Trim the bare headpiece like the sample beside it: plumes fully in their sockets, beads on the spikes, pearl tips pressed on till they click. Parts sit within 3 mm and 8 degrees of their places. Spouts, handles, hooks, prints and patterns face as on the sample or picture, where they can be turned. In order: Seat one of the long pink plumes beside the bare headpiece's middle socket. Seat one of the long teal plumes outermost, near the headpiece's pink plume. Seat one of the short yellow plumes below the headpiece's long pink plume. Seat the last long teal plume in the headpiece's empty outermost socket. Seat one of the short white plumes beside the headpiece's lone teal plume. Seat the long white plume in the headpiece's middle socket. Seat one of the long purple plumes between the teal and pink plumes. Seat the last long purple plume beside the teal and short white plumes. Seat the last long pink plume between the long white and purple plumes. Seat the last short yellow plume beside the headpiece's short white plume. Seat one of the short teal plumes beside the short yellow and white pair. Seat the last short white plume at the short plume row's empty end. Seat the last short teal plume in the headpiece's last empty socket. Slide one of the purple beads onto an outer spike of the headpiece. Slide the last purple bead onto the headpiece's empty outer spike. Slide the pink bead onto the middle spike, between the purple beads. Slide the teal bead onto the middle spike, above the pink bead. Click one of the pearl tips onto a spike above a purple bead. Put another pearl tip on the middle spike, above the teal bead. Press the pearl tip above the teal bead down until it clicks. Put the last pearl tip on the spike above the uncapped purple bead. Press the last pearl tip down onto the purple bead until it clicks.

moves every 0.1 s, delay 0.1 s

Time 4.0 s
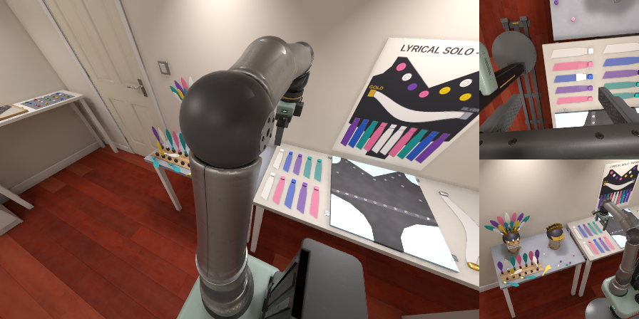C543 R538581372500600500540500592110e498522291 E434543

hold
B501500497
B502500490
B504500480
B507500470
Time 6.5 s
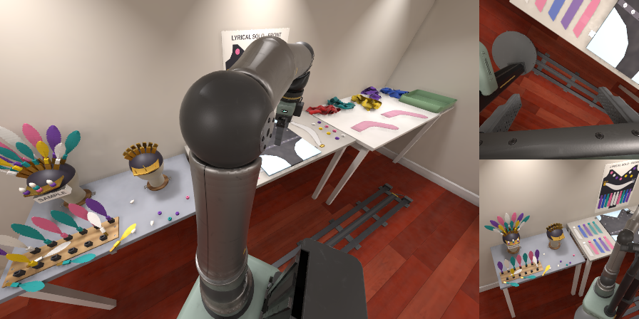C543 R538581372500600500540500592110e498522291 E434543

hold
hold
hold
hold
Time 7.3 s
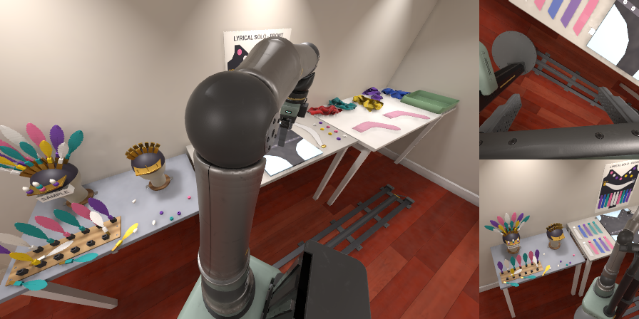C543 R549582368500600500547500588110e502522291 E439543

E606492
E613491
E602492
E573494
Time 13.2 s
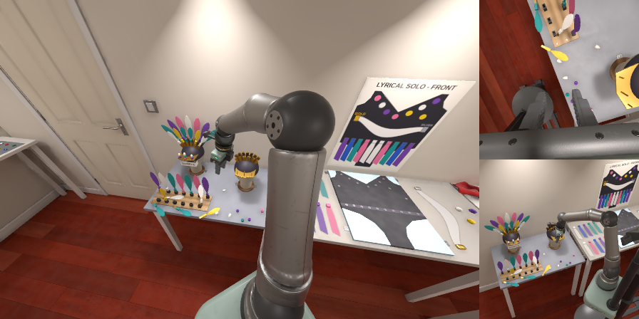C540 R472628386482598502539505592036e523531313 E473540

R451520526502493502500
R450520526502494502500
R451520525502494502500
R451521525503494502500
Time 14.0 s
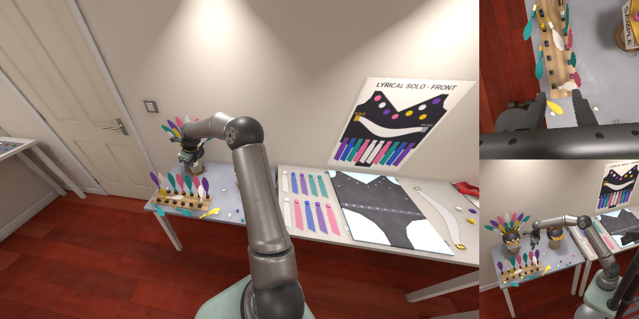C540 R430645406476597503522502598036e504554341 E473540

R453524525502496501500
R458524523502496501500
R465523520502497501500
R477518514502498501500
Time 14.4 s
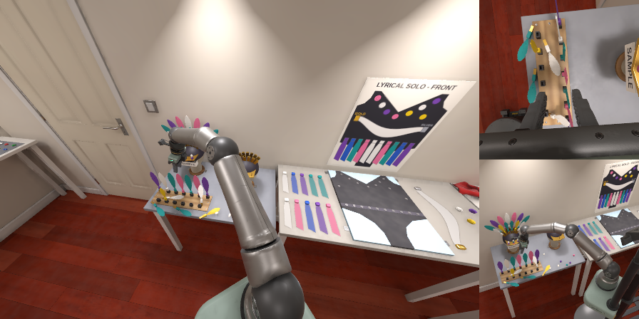C540 R410656415475597503515501599036e488574350 E473540

R488512508
R496505503
hold
hold
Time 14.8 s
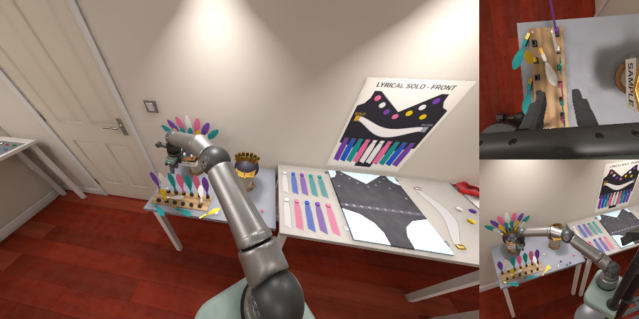C540 R405660418474597504514500599036e481585351 E473540

hold
R500505501
R500513501500501500500
R500524501
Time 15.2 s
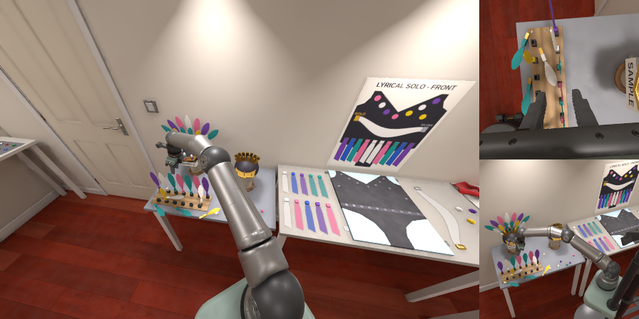C540 R405663419474597504514500599036e481586352 E473540

R500533500500501500500
R500537500
R500536500
R500527500
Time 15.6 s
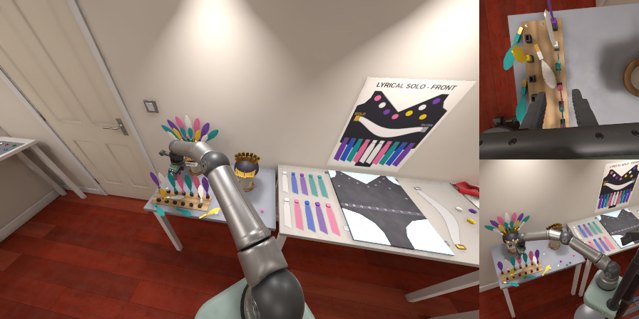C540 R405676419474597504515500599036e480591353 E473540

R500517500
R500508500
hold
hold
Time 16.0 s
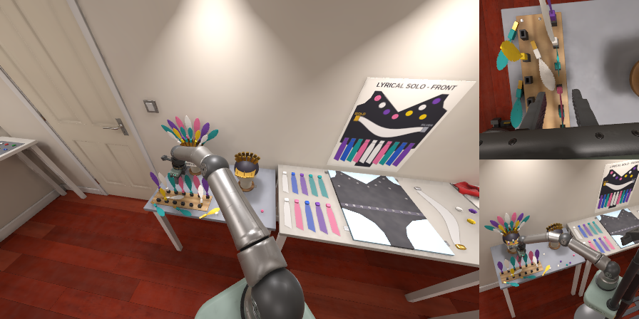C540 R405683419474597504515500599036e479596354 E473540

R500499499
R500500498500500500464
hold
hold
hold
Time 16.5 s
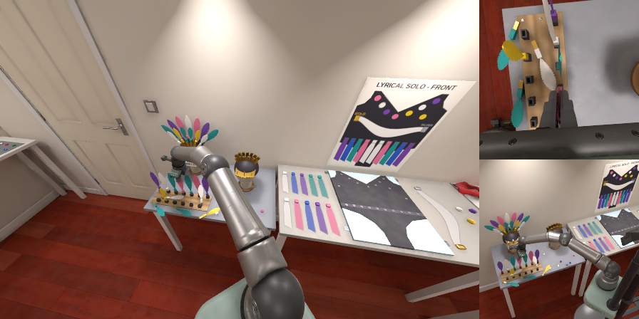C540 R405683418474597504515500599001e479595354 E473540

R499498500
R499494500
R500488500
R501478499
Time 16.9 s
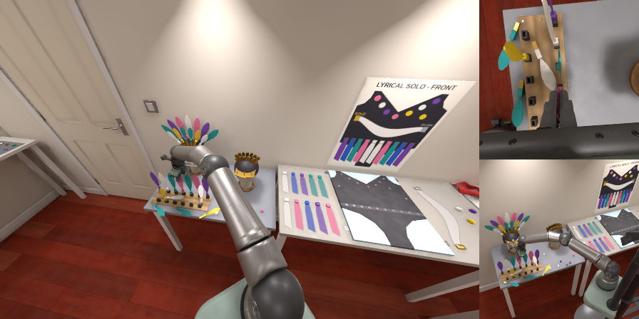C540 R405680418475597504515500599002e479594353 E473540

R503468498
R510461493500500501500
R519460488
R528460485500500502500e534453492
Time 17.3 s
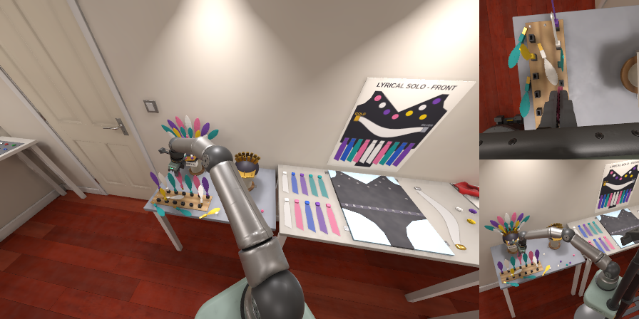C540 R409666416474596505515499599002e483584352 E473540

R534462483500500502500
R540464484499500502500
R542466485499500502500
R544469488500500503500
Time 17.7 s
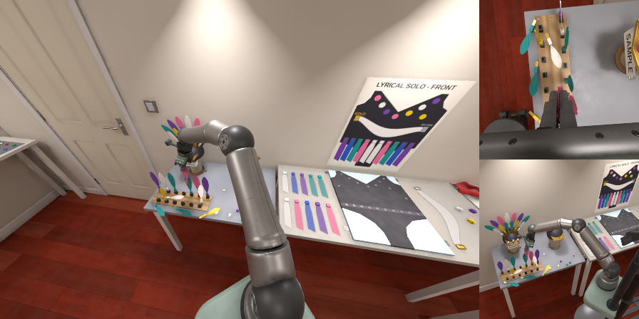C540 R424650409470595505516499599002e499563347 E473540

R546470490500500503500
R548472493500500503500
R548473496500499503500
R549474499500499503500
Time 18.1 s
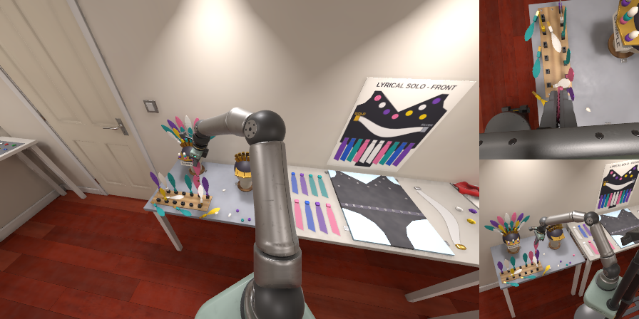C540 R447635405465594506516499599002e520546336 E473540

R549475501500500503500
R549476504500500503500
R550477507500500503500
R550478510500500503500
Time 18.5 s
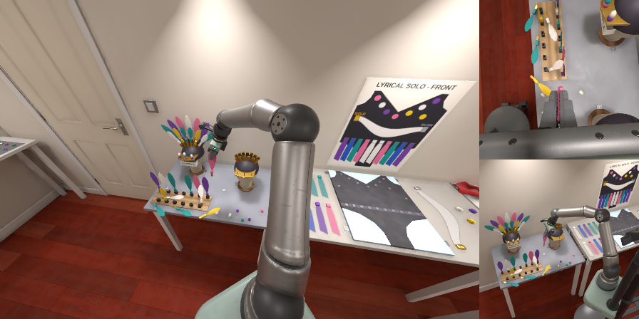C540 R469624407461592507516500599002e533541328 E473540

R550479513500500503500
R549481516500500503500
R549482518500500503500
R549484521501500503500
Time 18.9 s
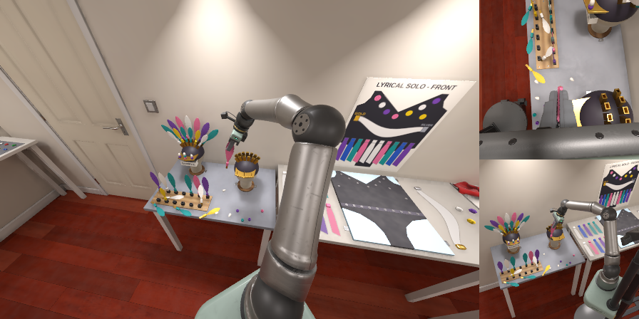C540 R491615414457590507516500599002e543541326 E473540

R548486524501500503500e523514510
R546488528500500503500e521520516
R545490531500500502500e516524521
R542493534501500502500
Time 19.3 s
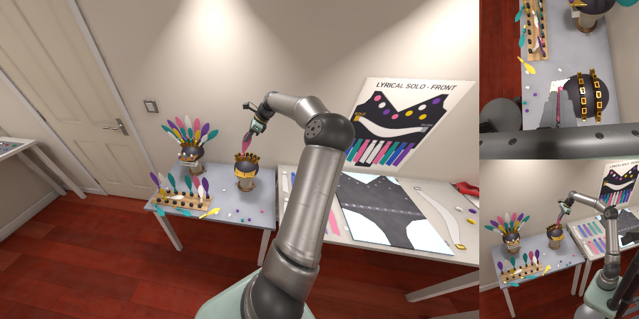C540 R512610426453588507515500599002e552550333 E473540

R538497537501500502500
R530504537
R519509533500501501500
R510509523
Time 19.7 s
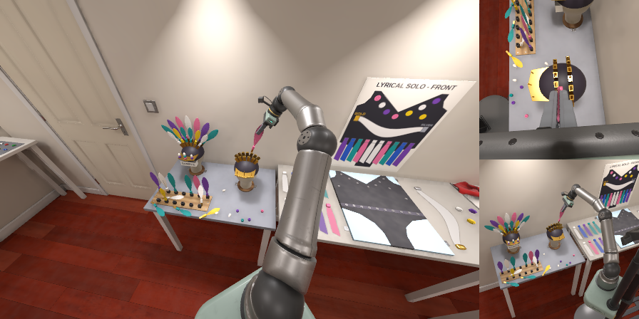C540 R525610440451587507515500599002e553562343 E473540

R504507514
R501503506501500500500
hold
R500500500
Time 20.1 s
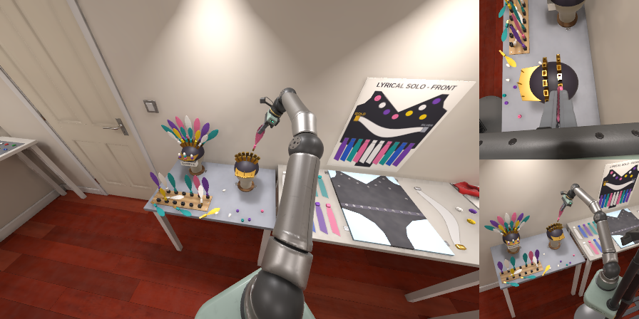C540 R526613445451587508516500599002e551572351 E473540

hold
hold
R499504500
R498509500
R497512500500500501500
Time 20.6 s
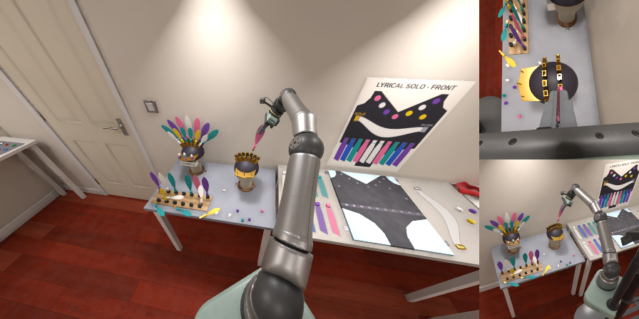C540 R526614445451587508516500599002e551571350 E473540

R497513500
R496515501
R495517501
R495517501
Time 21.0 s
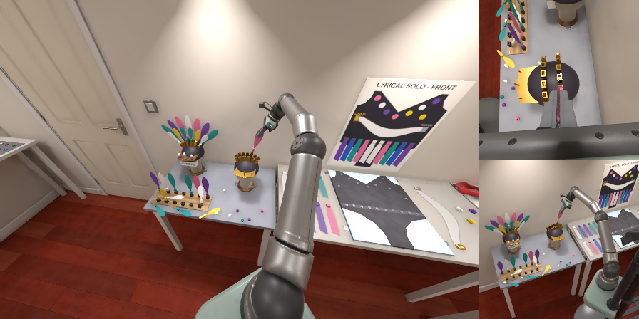C540 R525620445450586508516500599002e552572350 E473540

R495515501
R497510501
R497508501
R497508501499500500500
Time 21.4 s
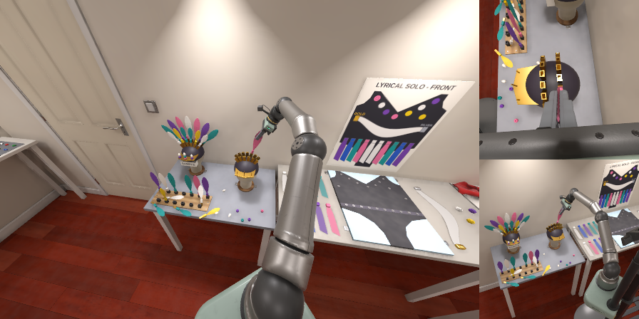C540 R524622446450586509516499599002e553572350 E473540

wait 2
R498506501
R498504501
R499502501
R499501500500500500518
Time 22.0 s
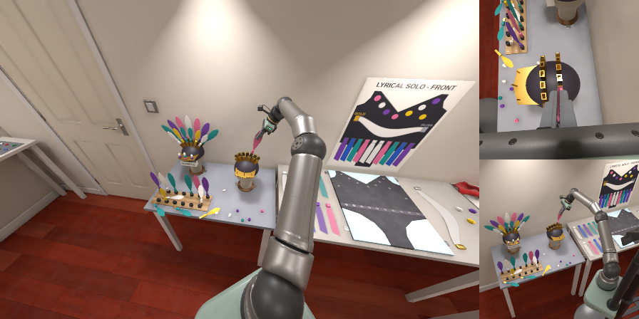C540 R524622446450586508516500599002e552572350 E473540

R499500500
hold
hold
R501499500
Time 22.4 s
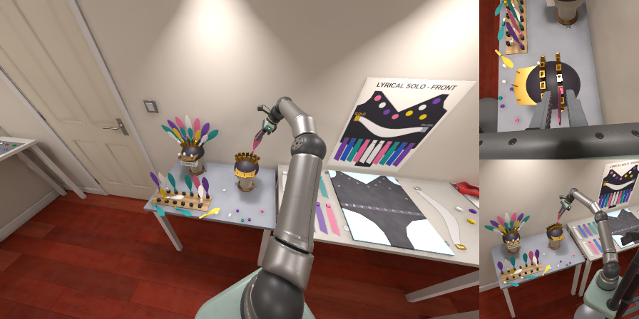C540 R524622445450586508516500599020e552572350 E473540

R502495500501500500500
R503488500503500499500
R506476499506501499500
R509467498508502499500
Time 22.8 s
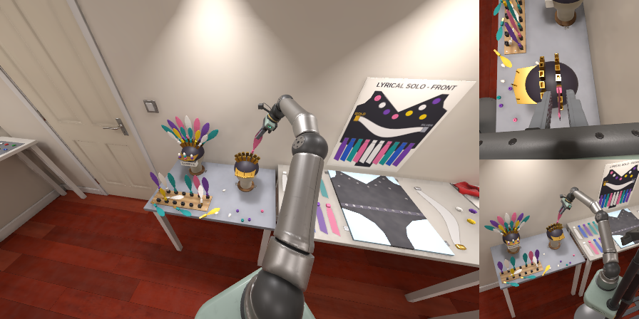C540 R525617445451586513517495598020e553568347 E473540

R508466497508503499500
R502472497506502498500
R491484495503501498500
R480495493501500498500
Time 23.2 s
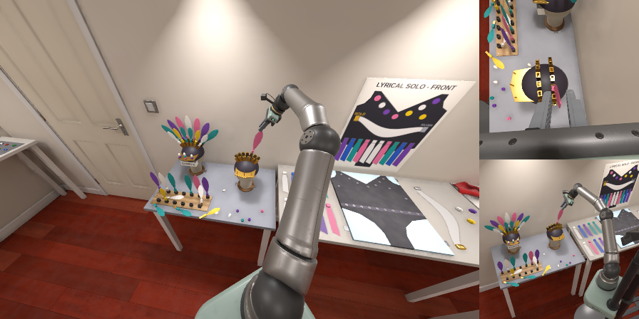C540 R527605444453586522519486597020e554561342 E473540

R467507490499500497500
R457515489498500496516
R451520488498500495500
R451522487497500494500
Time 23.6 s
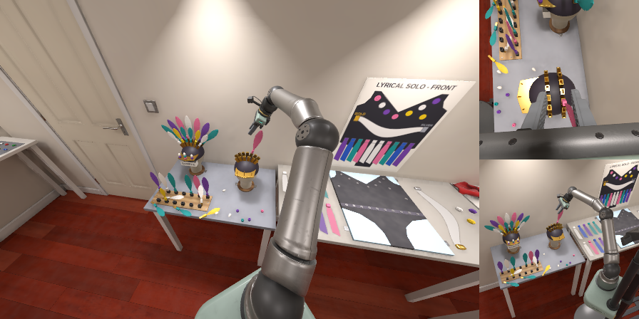C540 R508610439458589520519487597036e547553338 E473540

R451524487496500494500e477496503
R451524488497500493500e475499505
R451525488497500493500
R451525487496500493500
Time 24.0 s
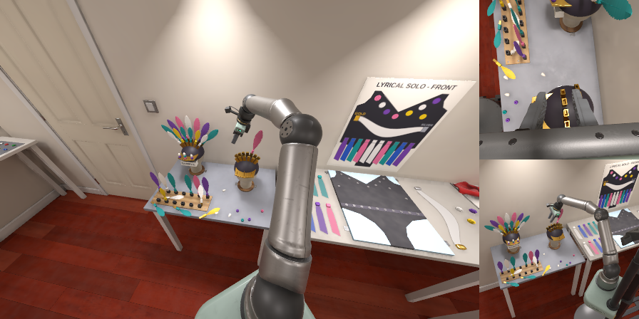C540 R487621433468593516517490598036e535551340 E473540

R452526487496500492500
R452526488496500492500
R452526488496500492500
R453527489497500492500
